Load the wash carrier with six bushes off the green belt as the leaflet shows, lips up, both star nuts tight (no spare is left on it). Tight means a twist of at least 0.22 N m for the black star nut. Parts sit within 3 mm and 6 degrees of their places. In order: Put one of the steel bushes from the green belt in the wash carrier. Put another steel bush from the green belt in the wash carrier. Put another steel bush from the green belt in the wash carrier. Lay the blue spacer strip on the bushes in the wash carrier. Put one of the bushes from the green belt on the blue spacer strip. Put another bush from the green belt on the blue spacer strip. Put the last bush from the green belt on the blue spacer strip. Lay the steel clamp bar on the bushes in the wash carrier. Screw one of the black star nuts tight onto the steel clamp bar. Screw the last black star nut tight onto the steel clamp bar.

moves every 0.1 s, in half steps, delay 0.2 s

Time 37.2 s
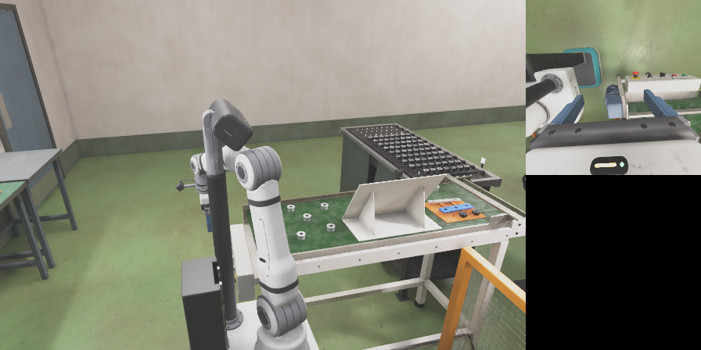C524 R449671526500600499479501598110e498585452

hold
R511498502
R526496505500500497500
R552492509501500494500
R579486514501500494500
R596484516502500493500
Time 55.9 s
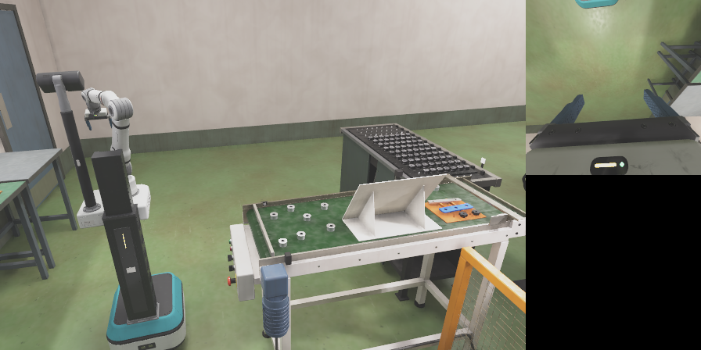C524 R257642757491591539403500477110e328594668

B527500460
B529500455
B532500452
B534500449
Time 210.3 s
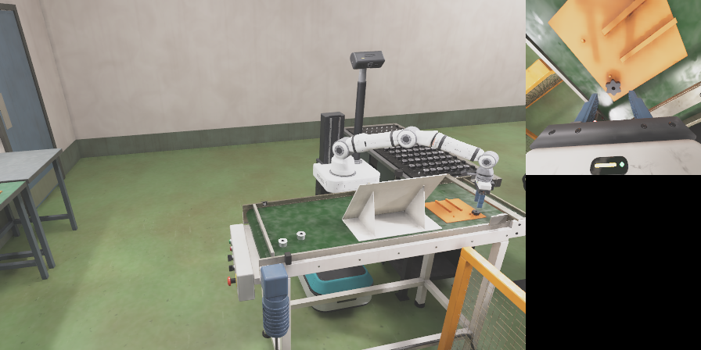C524 R759718627500600500533500594055e690648689

hold
R500512500500500500490
R500526500
R500538500
R500538500
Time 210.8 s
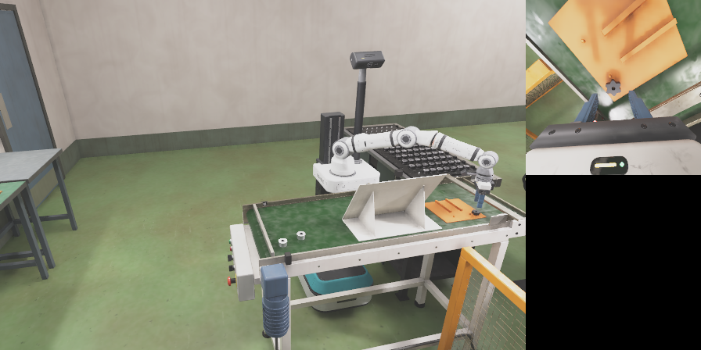C524 R759718627500600500533500594055e690648689

R500534500
R500526500
R498518501
R498510501
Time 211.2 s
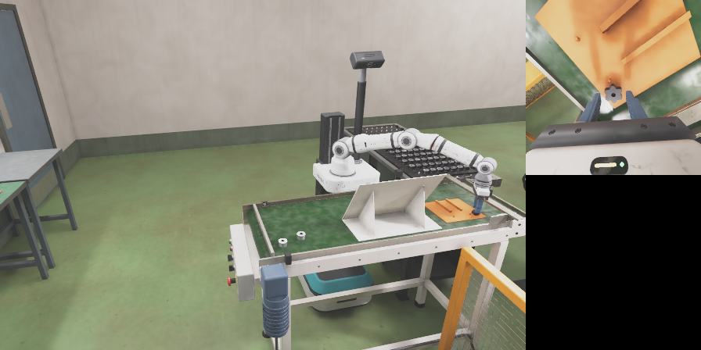C524 R759726627500600500533500594045e691651689

R500504500
hold
hold
R500498500
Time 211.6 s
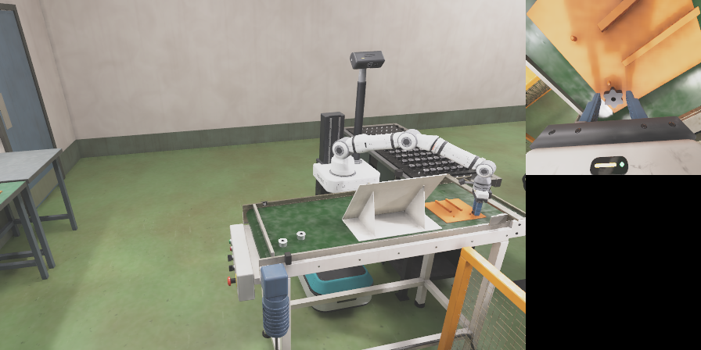C524 R758729627500600500533500594045e691651689

hold
hold
R500500500500500500474
hold
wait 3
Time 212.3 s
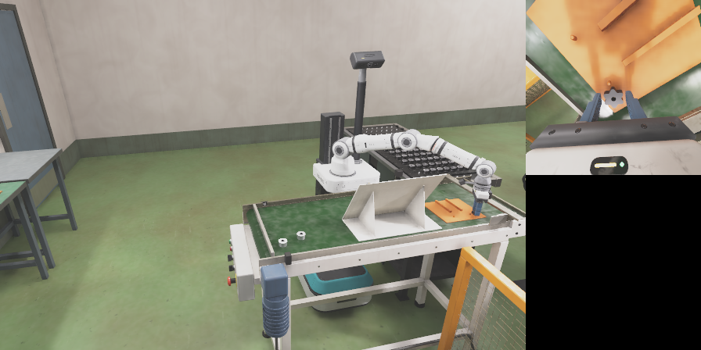C524 R759729627500600500533500594039e691652688

hold
R500496500
R500482500
R497464502500498500500
R485448511500490500500
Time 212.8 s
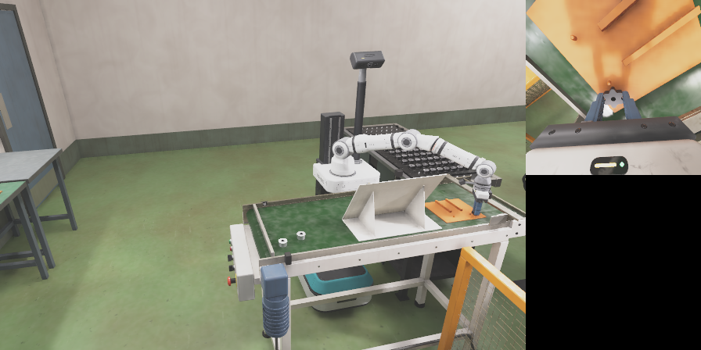C524 R759729627500600500533500594032e691652688

R469442523500478500500
R448446538500458500500
R429458552501442502500
R419464559500438503500
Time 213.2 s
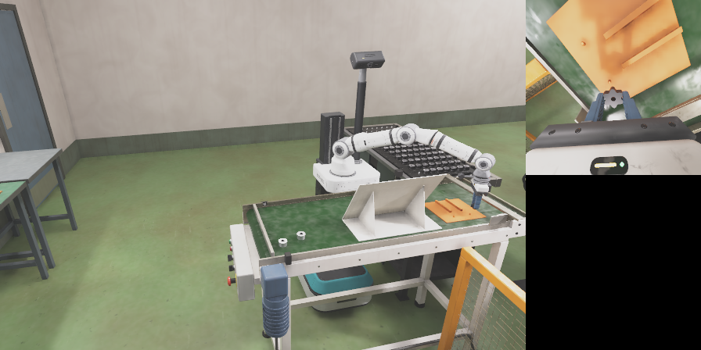C524 R756719629500600500525500597032e688641691

R421464561498436501500
R422464560501436502500
R421466558501436502500
R419470555501436502500
